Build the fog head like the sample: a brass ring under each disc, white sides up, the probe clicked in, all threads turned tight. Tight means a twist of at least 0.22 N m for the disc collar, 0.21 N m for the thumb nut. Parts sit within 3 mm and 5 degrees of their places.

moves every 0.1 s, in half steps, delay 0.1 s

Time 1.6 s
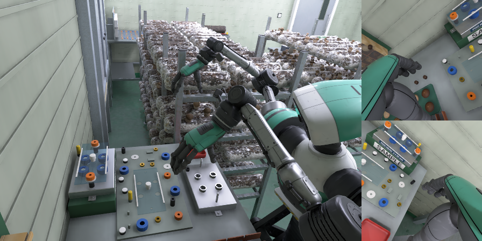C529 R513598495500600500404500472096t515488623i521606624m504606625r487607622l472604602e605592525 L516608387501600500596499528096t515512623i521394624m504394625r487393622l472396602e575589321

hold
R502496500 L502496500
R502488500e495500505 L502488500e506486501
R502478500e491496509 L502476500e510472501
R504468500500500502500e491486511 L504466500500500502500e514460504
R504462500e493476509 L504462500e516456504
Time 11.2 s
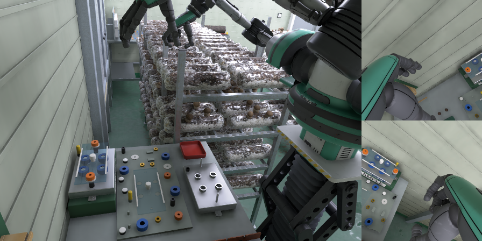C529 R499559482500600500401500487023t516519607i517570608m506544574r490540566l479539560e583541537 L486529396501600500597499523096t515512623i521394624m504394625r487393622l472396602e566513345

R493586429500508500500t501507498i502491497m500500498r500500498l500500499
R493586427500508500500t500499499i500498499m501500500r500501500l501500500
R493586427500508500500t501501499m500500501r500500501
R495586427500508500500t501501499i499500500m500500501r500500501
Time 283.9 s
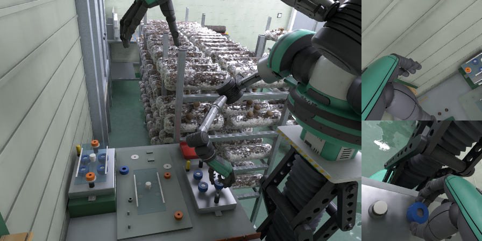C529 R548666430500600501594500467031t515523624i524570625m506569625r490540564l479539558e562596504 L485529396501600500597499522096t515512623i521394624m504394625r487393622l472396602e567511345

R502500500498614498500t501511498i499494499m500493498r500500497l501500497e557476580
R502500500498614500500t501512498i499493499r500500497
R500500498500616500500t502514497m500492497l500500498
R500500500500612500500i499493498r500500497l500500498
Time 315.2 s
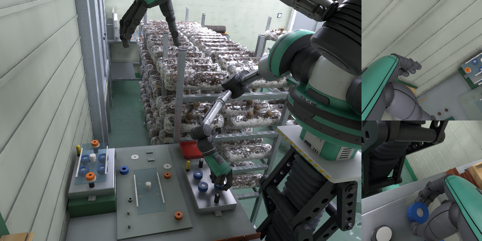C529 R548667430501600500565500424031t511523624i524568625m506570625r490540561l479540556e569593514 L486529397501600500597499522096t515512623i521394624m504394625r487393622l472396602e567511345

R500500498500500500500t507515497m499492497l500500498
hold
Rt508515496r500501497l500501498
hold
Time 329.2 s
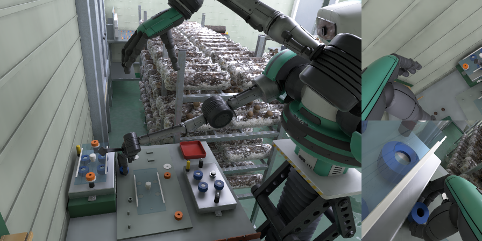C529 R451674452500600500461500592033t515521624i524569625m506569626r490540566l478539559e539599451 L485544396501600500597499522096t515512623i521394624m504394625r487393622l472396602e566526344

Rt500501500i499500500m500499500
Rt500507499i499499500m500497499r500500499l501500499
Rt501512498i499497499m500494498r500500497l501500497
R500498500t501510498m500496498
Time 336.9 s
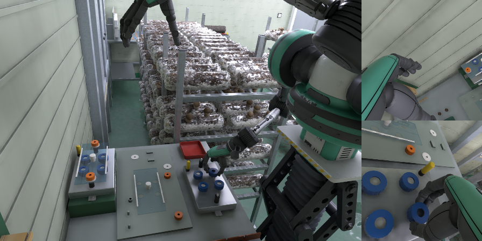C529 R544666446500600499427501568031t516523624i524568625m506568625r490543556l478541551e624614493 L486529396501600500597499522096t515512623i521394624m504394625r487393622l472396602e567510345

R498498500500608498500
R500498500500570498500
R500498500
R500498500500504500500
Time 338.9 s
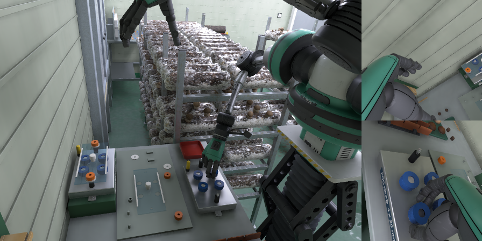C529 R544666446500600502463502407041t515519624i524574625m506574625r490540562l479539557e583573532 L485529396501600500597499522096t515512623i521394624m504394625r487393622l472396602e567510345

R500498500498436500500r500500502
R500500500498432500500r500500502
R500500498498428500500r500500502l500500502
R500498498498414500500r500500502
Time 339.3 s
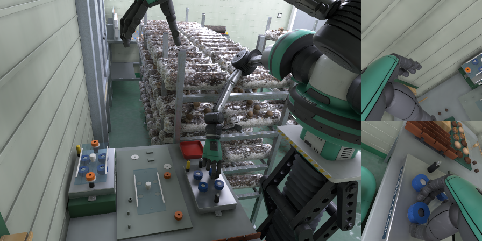C529 R544666446500600501518501402041t515519625i524574625m507575625r490540565l478539559e577575530 L486529396501600500597499522096t515512623i521394624m504394625r487393622l472396602e567510345

R500498498500398500500
R500498498500386502500e448548447
R500498498500384500500
R500498500500382500500
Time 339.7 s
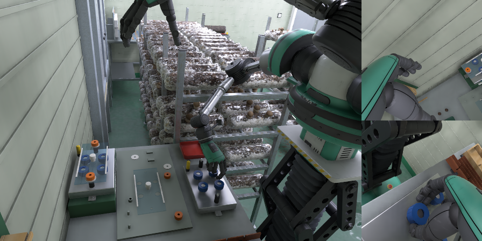C529 R544666446499600500577500436041t515519625i524574625m507575625r490540566l478539560e568584520 L486529396501600500597499522096t515512623i521394624m504394625r487393622l472396602e567510345

R500500500502386500500
R500500500502420502500t500500499
R500500500502464502500
R500500502502492500500
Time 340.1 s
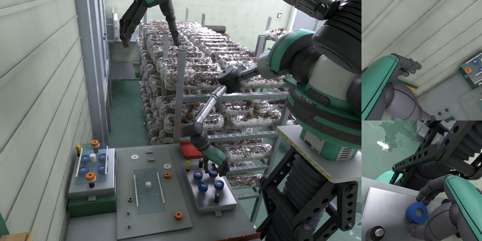C529 R544666446500600499599500488041t515519624i524574625m507575625r490540566l478539560e560589511 L485529396501600500597499522096t515512623i521394624m504394625r487393622l472396602e567510345

R500500502
Rt500501501m500498500
Rt500506501i500494501m500495500
R500498500500502500500t500510500i500491500m500495500
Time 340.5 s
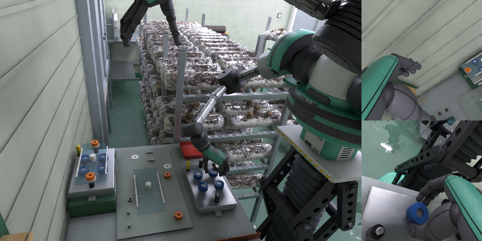C529 R544666446500600500599500487036t515520625i524572626m507572625r490540566l478539560e560589510 L485529396501600500597499522096t515512623i521394624m504394625r487393622l472396602e567510345

R500498500500504500500t500501500i500496500m500495500
Ri500499500m500495500
R502500500500502500500t500505499i500498500m500499500
R500500500500506500500t501512498i499495499m500498499r500500499l501500498
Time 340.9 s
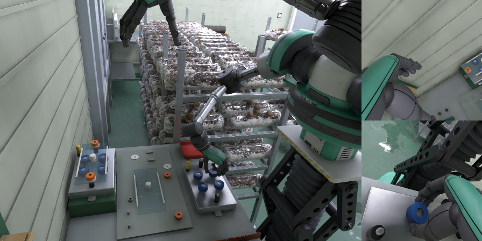C529 R544666446500600500599500485033t515521625i524569626m507569626r490540566l478539560e560589511 L486529396501600500597499522096t515512623i521394624m504394625r487393622l472396602e567510345

R500500500500540500500t501515497i499494499m499497498r500500497
R500500500500582500500l501501497
R502500500500608500500t502514497m500495498r500500497e548464565
R502500500500616500500t502515497i499493498r500500497l501500497
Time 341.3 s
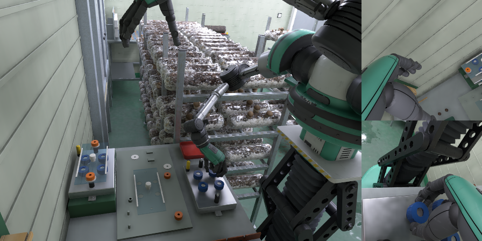C529 R544666446500600501581501441031t514523624i524569626m506569625r490540563l479540557e567585519 L485529396501600500597499522096t515512623i521394624m504394625r487393622l472396602e567510345

R502500498500616500500t503516496i499492498m500494498l500500498
R502500500498616500500r500500497l500500498
R502498500498600500500l500500498
R502498500498582500500r500501497l500501498
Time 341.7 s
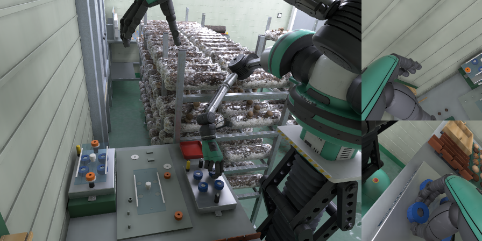C529 R544666446500600501508501400031t513523624i524568625m506569625r490540559l479540554e576575529 L486529396501600500597499522096t515512623i521394624m504394625r487393622l472396602e567510345

R502500500500570500500
R502498500500566500500t505516497r500501498l500501498
R502498498500562500500
R502498498498560500500
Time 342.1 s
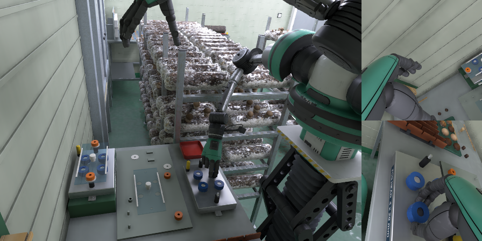C529 R544666446501600501467501406031t514523624i524569625m506569625r490541557l478541552e581571532 L485529396501600500597499522096t515512623i521394624m504394625r487393622l472396602e567510345

R502498498500560500500r500501499l500501499
R504500497500570500500
R502500496500588500500e572562489
R500498498500604500500r499501499
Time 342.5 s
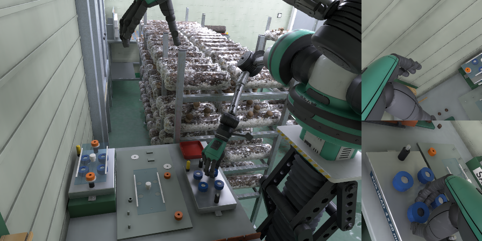C529 R544666446501600500426501433031t513523624i524568625m506569625r490542556l478542551e590578532 L485529396501600500597499522096t515512623i521394624m504394625r487393622l472396602e567510345

R500498500500614500500
R500498500502616502500
R500496500502618500500e594618395
R498496500502618500500
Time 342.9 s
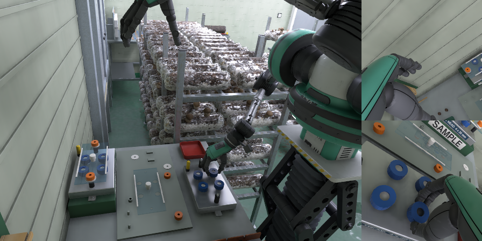C529 R544666446501600499402501519031t514523625i524569626m506569625r490543556l478542551e611600518 L486529396501600500597499522096t515512623i521394624m504394625r487393622l472396602e567510345

R498496500502618498500
R500496500502618498500e533578351
R500496500502618498500
R500496500502600500500
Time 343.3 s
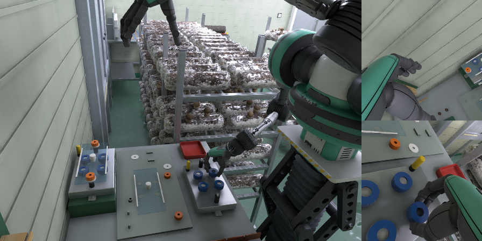C529 R545666446500600499447501585031t515523625i524569626m506569625r490543556l478542551e619616489 L486529396501600500597499522096t515512623i521394624m504394625r487393622l472396602e567510345

R500496500502558500500
hold
hold
R498496500500454500500t503514497m500495499e497488558
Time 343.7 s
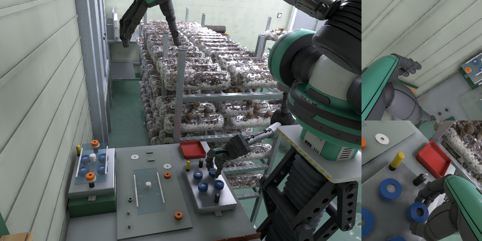C529 R545666446500600499459500591031t515523625i524569626m506569625r490543556l478542551e619619479 L485529396501600500597499522096t515512623i521394624m504394625r487393622l472396602e567510345

R496496500500408500500t501506499i499497499m500498499
R498498500500384500500t499500500i500501500m500501500
R498498500500382502500t499499500e469428649
R500498498500382502500t499499500i500502500m500502500
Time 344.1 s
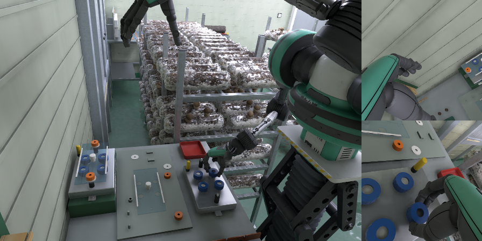C529 R544666446500600500406500533035t515520625i524570626m506570625r490543556l478542551e616610505 L486529396501600500597499522096t515512623i521394624m504394625r487393622l472396602e567510345

R502500498500382500500t499499500i500503500m500503500
R502500498500382500500t500496499i500505500m500505500r500500501e411382616
R502500498498382500500t500497499r500497503l500500503
R502498498498388500500t500499500r500498506l501498505
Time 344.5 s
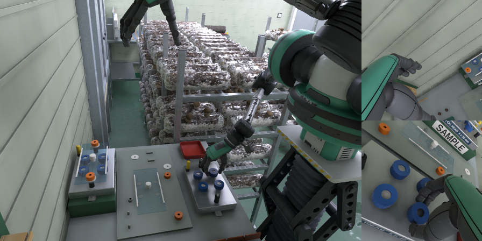C529 R544666446500600501412501452042t515517624i524575626m506574625r490541558l478542553e599588528 L486529396501600500597499522096t515512623i521394624m504394625r487393622l472396602e567510345

R504500499498394500500t500501500r500499504l501497504
R502500502498408500500r500500503l501498504
R500498504498426500500r500500502l500500503
R500498502498436500500
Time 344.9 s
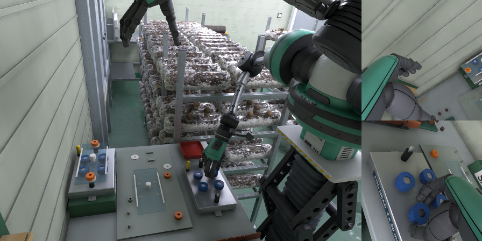C529 R544666446500600501450501413042t515518624i524575626m506575625r490540562l479539557e584573533 L485529396501600500597499522096t515512623i521394624m504394625r487393622l472396602e567510345

R500498502500438500500r500500502l500500502
R498498502500436500500r500500502
R500500500500436500500r500500502
R500500498498434500500r500500502
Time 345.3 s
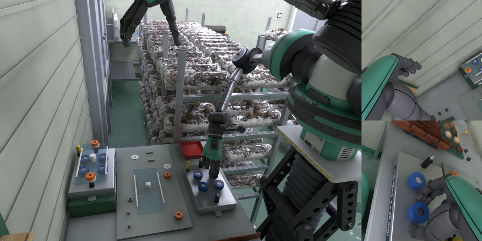C529 R544666446500600501499501400042t515518624i524575626m506575625r490540565l478539559e577572531 L486529396501600500597499522096t515512623i521394624m504394625r487393622l472396602e567510345

R502498496498424500500
R500498498500404500500
R500498498500390500500
R500498498500384500500e445546443
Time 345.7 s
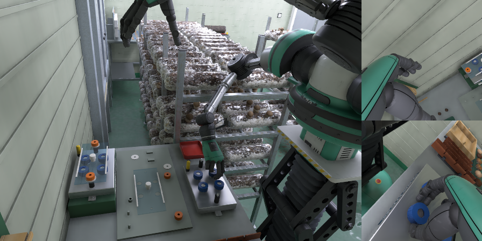C529 R544666446500600501555501416042t515518624i524575626m506575625r490540566l478539559e571580524 L486529396501600500597499522096t515512623i521394624m504394625r487393622l472396602e567510345

R500500500500382500500
R498500502500382502500
R500500502502404500500
R500500500502448500500
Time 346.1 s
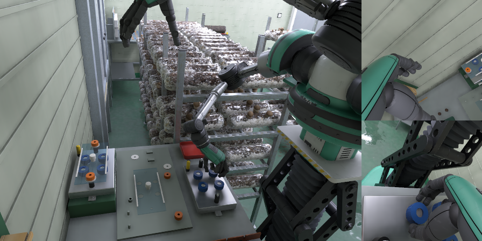C529 R544666446500600499599500485042t515518624i524575626m506575625r490540566l478539559e560587512 L485529396501600500597499522096t515512623i521394624m504394625r487393622l472396602e567510345

hold
hold
hold
hold
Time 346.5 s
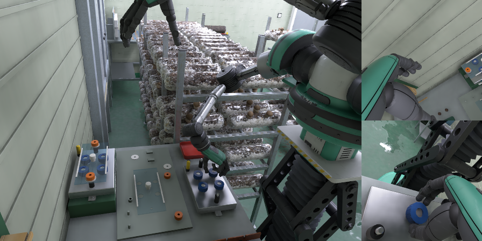C529 R544666446500600500599500487042t515518624i524575626m506575625r490540566l478539559e559587510 L486529396501600500597499522096t515512623i521394624m504394625r487393622l472396602e567510345

Rt500502500i500497500m500499501
Rt500508500i500494500m500493501
R500498500500502500500t500505500m500490500
R500498502500504500500t500499500i500494500m500494500
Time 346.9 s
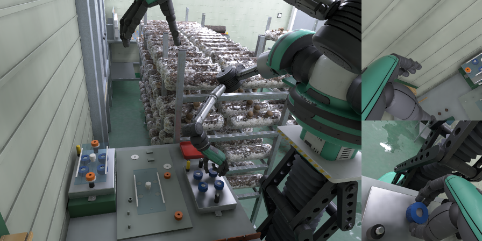C529 R544666446500600500599500486033t515521625i524570626m506569626r490540566l478539559e559587511 L485529396501600500597499522096t515512623i521394624m504394625r487393622l472396602e567510345

Rt500503499i499498499m500499499
R500500500500510500500t501509498i499497499m500498498r500500499l501500499
R500500500500548500500t501515497i499495499m500496498r500500497l501500497
R502500500500590500500t501511498i500495499
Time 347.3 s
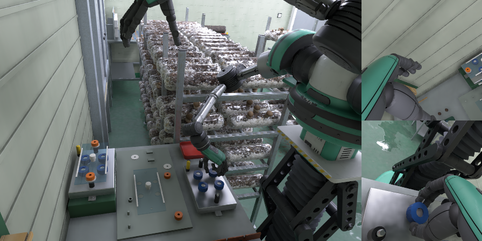C529 R544666446500600500593500463031t514523624i524569625m506569625r490540564l479539557e561587513 L485529396501600500597499522096t515512623i521394624m504394625r487393622l472396602e567510345

R502500500500610500500r500500497e550462565
R502500500500616498500t502512498i499495499m500495499r500500497l501500498
R502500500500616498500t503513498i499494499l501501498
R502500500500614500500t503514497m500494498r500500497l500501498
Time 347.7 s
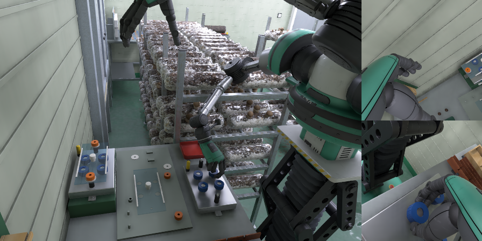C529 R544666446500600501537501407031t514523624i524569625m506569625r490540561l479540555e572578525 L486529396501600500597499522096t515512623i521394624m504394625r487393622l472396602e567510345

R502500500500598500500i499493498r500501497l500500498
R502500500498580500500t504514497l500500498
R502500500498570500500
R502500498500566500500r500501498l500501498e531496514
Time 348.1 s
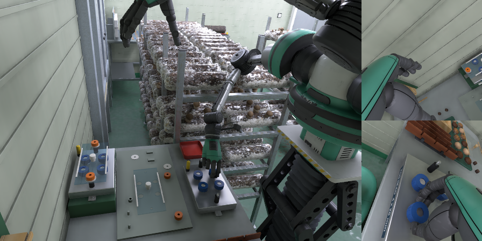C529 R544666446500600501486501401030t514524624i524569625m506569625r490541558l479540553e578571531 L485529396501600500597499522096t515512623i521394624m504394625r487393622l472396602e567510345

R504498499500562500500
R504498499498562500500
R502500498498562500500r500501499l500501499
R502500496500576500500
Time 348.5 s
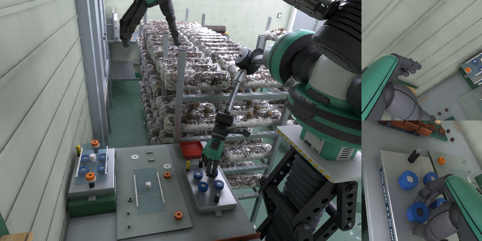C529 R544666446501600500445501416030t514524624i524569625m506569625r490542557l478541551e585573533 L485529396501600500597499522096t515512623i521394624m504394625r487393622l472396602e567510345

R502498496502592500500
R500498498500606500500
R500498500500614502500
R500498500502618502500
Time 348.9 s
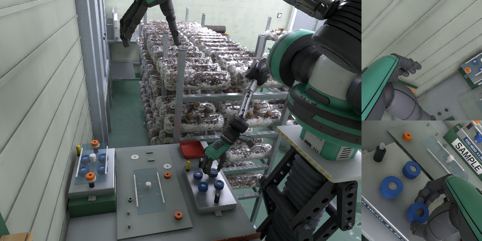C529 R544666446501600499404501473030t514523624i524569625m506569625r490542556l478542551e602590527 L485529397501600500597499522096t515512623i521394624m504394625r487393622l472396602e567510345

R500496500502618500500
R498496500502618498500e571604370
R498496500500618498500
R498496500502616500500
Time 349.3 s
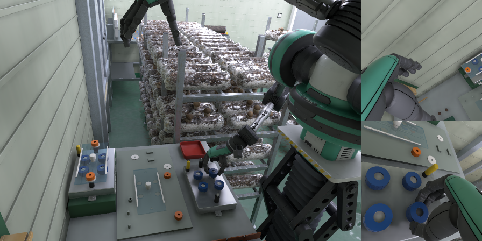C529 R544666446501600499415501553031t515523624i524569625m506568625r490542556l478542551e617611502 L486529396501600500597499522096t515512623i521394624m504394625r487393622l472396602e567510345

R500496500502616500500e511558350
R500496500502588498500
R500496500502544498500
hold
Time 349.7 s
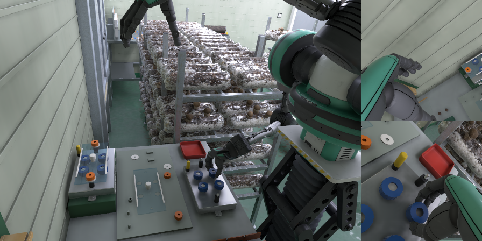C529 R545666446501600500459501591031t515523624i524569625m506568625r490542556l478542551e619619480 L485529396501600500597499522096t515512623i521394624m504394625r487393622l472396602e567510345

R500496500500502500500
Rt503514497m500495499r499501500
R498496500500472502500t501507499i499497500m500498500
R496496500500426502500t499500500i500501500m500500499r500499500
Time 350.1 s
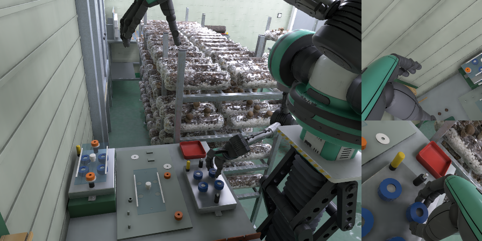C529 R545666446500600500454501589031t516523624i524569625m506568625r490543556l478542551e619619482 L486529396501600500597499522096t515512623i521394624m504394625r487393622l472396602e567510345

R498498500500394502500t500499500m500501500r501499500e489454636
R498498500500384500500t500499500i500502500m500502500
R500500500500382500500t500499500i500503500m500502500
R502500500500382500500t499498500i500504500m500504500e438400637
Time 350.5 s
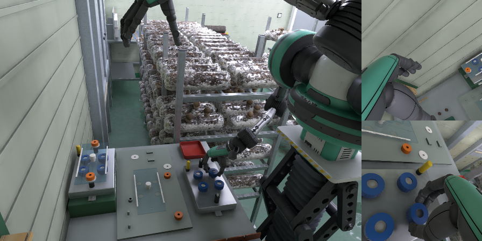C529 R544666446500600500405500531036t516519625i524571625m506570625r491542556l478542551e615607510 L486529396501600500597499522096t515512623i521394624m504394625r487393622l472396602e567511345

R504500499500382500500t499498500
R504500499498382500500t499498499
R502500496498386500500t500500499i500501500m500502500r500498502l500499501
R502500498498392500500t500501500r499499506l501498505
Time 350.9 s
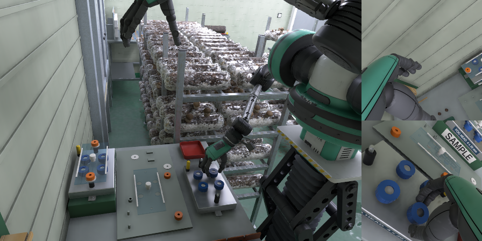C529 R544666446500600501413501450041t515518624i524574625m506574625r491541556l478542551e597585530 L486529396501600500597499522096t515512623i521394624m504394625r487393622l472396602e567510345

R502500500498404500500l500498504
R500498504498420500500r500500504l501499506
R500498504498434500500r500500502
R500500502498438500500r500500502l501499504
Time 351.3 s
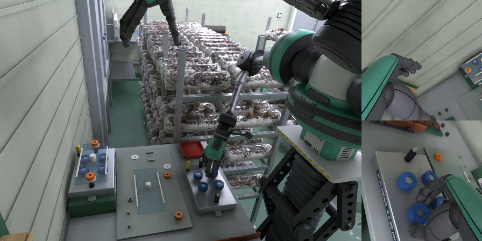C529 R544666446500600501457501410041t515519625i524574625m506575625r490540562l479539557e583572533 L485529396501600500597499522096t515512623i521394624m504394625r487393622l472396602e567510345

R500500502500438500500r500500502l500500502
R498500500500436500500r500500502
R500500498498434500500r500500502
R500498496498430500500
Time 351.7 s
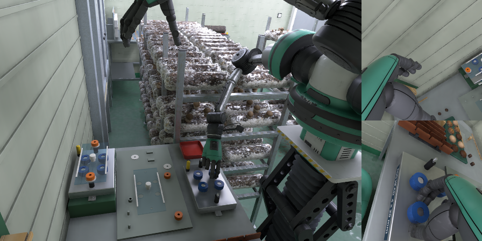C529 R544666446500600501507501400041t515519625i524574625m506575625r490540565l479539559e577573531 L485529396501600500597499522096t515512623i521394624m504394625r487393622l472396602e567510345

R502498498500412500500e466534469
R502498498500394500500
R500498500500386500500
R500500500500384500500
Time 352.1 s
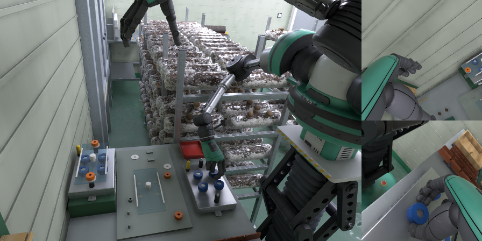C529 R544666446499600500565500424041t515519625i524574625m506575625r490540566l479539559e569581523 L486529396501600500597499522096t515512623i521394624m504394625r487393622l472396602e567510345

R500500500500382500500
R500500500502390500500e446526435
R498498502502430500500
R498500502502472502500
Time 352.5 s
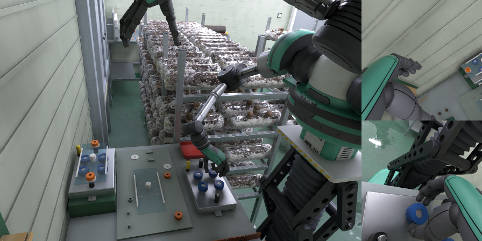C529 R544665446500600499599500486041t515519625i524574625m506575625r490540566l479539559e559587511 L485529396501600500597499522096t515512623i521394624m504394625r487393622l472396602e567510345

hold
R502500500502500500500
hold
R500500500
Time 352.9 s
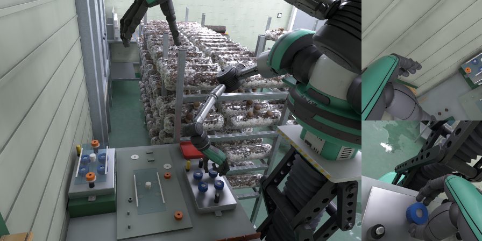C529 R544666446500600500599500487041t515519625i524574625m506575625r490540566l479539559e559587510 L486529396501600500597499522096t515512623i521394624m504394625r487393622l472396602e567510345

hold
hold
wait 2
R500502500
hold
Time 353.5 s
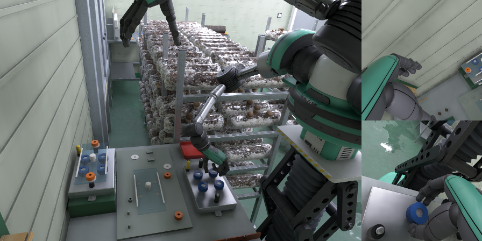C529 R544666446500600500599500487041t515519625i524574625m506575625r490540566l479539559e559587510 L486529396501600500597499522096t515512623i521394624m504394625r487393622l472396602e567510345

R500500500
hold
Rt500506500i499495500m500495500
R502500500500502500500
Rm501495500
